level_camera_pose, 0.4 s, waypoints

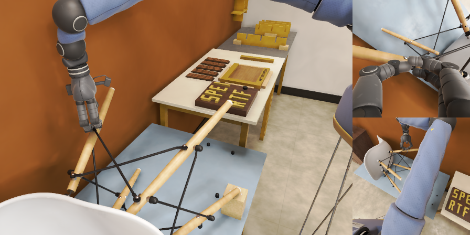R -267 492 766, 11 99 -4, 17 -6 -98, 0, tips 0 -11 159, 15 2 156, -15 14 161. Base. Camera 889, 0 51 86, 100 0 0
R433623442511599496517494402000t500500500i500500500m500500500 B500500500

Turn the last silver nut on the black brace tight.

R433623441510599493486494401000t500512492i500497498m500484492
